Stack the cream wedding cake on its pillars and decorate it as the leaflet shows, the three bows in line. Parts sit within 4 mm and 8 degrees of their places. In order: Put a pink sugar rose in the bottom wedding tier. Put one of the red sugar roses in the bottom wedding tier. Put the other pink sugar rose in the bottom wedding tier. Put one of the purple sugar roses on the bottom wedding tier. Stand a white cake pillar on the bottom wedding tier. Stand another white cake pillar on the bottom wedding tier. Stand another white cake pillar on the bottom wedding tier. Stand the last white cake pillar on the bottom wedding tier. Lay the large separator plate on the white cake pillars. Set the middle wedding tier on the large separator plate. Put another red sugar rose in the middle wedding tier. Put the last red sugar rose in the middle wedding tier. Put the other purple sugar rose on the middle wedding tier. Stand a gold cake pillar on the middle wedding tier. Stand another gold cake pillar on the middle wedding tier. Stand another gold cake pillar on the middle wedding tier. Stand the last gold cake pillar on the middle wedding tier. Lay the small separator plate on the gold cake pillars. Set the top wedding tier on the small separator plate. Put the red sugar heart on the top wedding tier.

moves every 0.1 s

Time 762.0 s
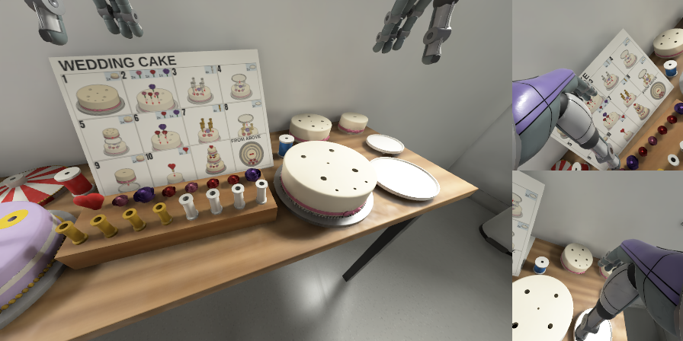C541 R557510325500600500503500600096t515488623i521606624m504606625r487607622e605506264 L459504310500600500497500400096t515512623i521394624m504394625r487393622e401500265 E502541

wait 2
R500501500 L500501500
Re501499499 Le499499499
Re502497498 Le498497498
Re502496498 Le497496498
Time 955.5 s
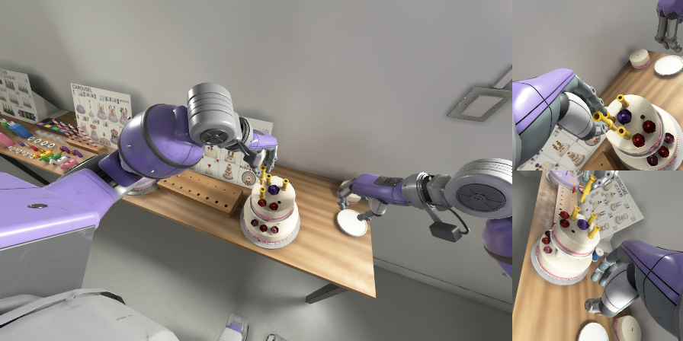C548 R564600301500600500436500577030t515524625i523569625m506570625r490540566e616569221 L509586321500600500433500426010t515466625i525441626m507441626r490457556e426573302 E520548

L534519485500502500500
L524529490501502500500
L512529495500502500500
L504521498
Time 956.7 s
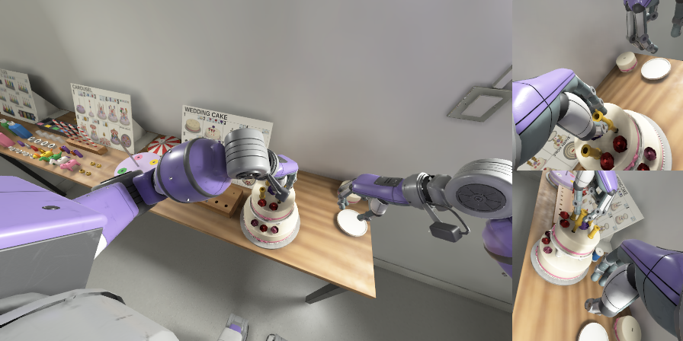C548 R564600301499600500436500577030t515524625i523569625m506570625r490540566e617568220 L520600316502600502431503428010t516466624i525441626m507441626r490457556e432581299 E520548

L499505499
L500506500
L500508500
L500510500
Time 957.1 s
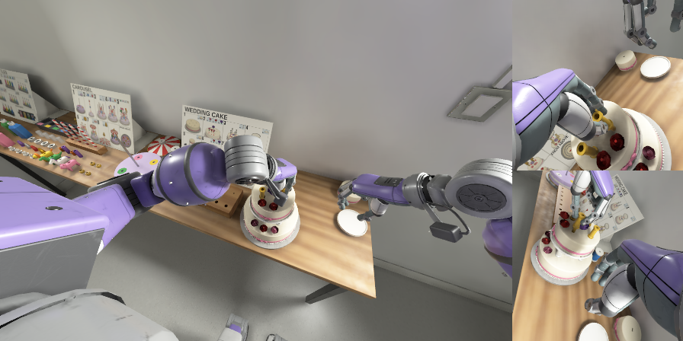C548 R564600301499600500436500577030t515524625i523569625m506570625r490540566e616568220 L520603316502600502431503428010t516466624i525441626m507441626r490457556e431582298 E520548

L500510500
L500509500
L500508500
L500506500
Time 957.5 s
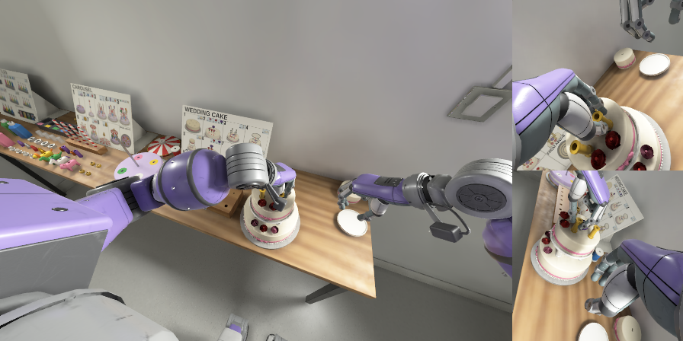C548 R564600301499600500436500577030t515524625i523569625m506570625r490540566e617568220 L520607316502600502431503428010t516466624i525441626m507441626r490457556e430583296 E520548

L500504500
L500502500
hold
hold
Rt500498500i500503500
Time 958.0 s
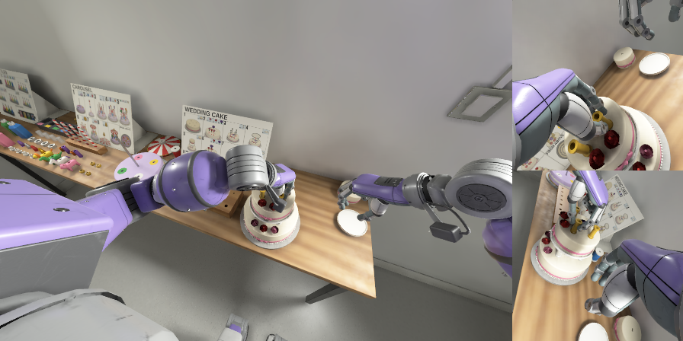C548 R564600301499600500436500577031t515524625i523570625m506570625r490540566e617568220 L520607316502600502431503428010t516466624i525441626m507441626r490457556e430583296 E520548

Rt499485502i501519500m500510501r500500505
Rt499463497i500541493m500529498r498509528
Rt500450487i498547487m499545491r497547547
Rt500457481i497538483m498547483r496581533
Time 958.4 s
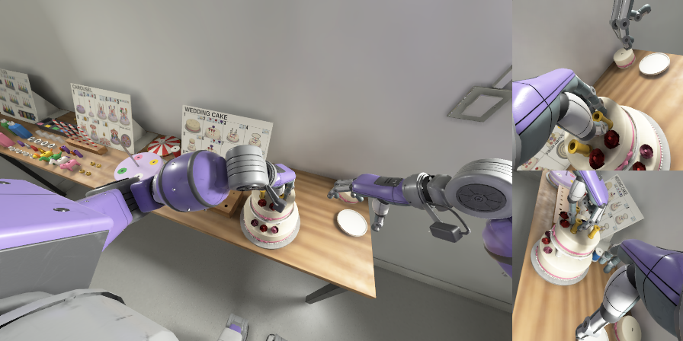C548 R564600301499600500436500577096t515480619i523615617m506607621r486566610e617568220 L520607316503600502431503428010t516466624i525441626m507441626r490457556e430583296 E520548

Rt499476485i498521487r498574508
Rt500490491m499515491r502543491
Rr502515493
Rr501507496
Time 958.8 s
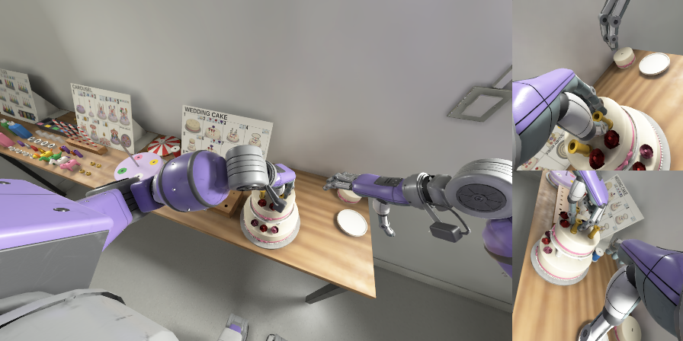C548 R564600301499600500436500577096t515464607i521629607m504630609r488628606e617568220 L520607316503600502431503428010t516466624i525441626m507441626r490457556e430583296 E520548

R501501500t500505505i500495505m500494505r500496504 Lt501494499i499503499m499503499
R502504501500501500500t500511509i500489510m500488510r500489509 Lt500499500i500501500m500501500
R504507502500502500500t500512509i500489509m500488510r500488509 Lt500501500i500499500m500499500
R506510503500503500500t500509506i500494504m500494504r500495504 Lt500501500i500498500m501498500
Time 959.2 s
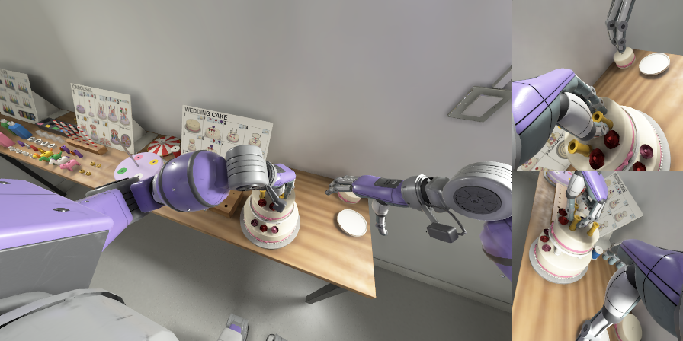C548 R565603301499600500438500578096t515475615i521619616m504618619r488618615e616569220 L520607316502600502431503428013t515468625i525440626m507440626r490457556e430583296 E520548

R507512505500504500500t500503503m500499500r500497502 Lt500502500i500497500m500497500
R509515506500505500500t500499499i500495502m500498500 Lt500502500i500497500m500497500
R510518507501505500500t500493495i500499501m500498501 Lt500508500i500492500m500492500r500501504
R511519507501505500500t500500499i500498502 Lt500506500i499494500r500502506
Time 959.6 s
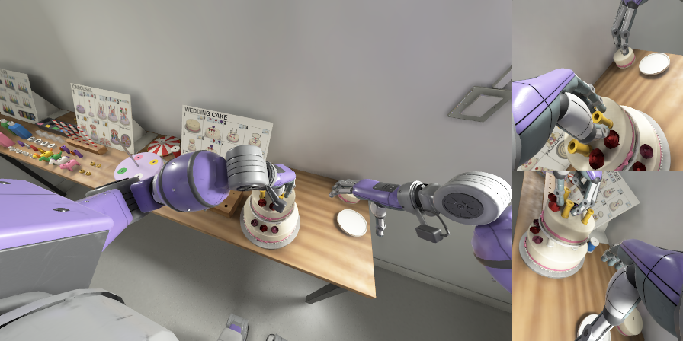C548 R569610304499600501444499583096t515473614i521616617m504616619r488616616e616571218 L520607316502600502431503428024t515473625i525434626m507434626r490458558e430583296 E520548

R512520507501506500500t500505503i500502499m499500500 Lr500502507
R512520507501506500500t500514506i499495502m500497501 Lr500501505
R511521507501506500500t500498499i500499501m500500501 L500495500r500500504
R511520508501506500500t500498499 L500486500m499500499
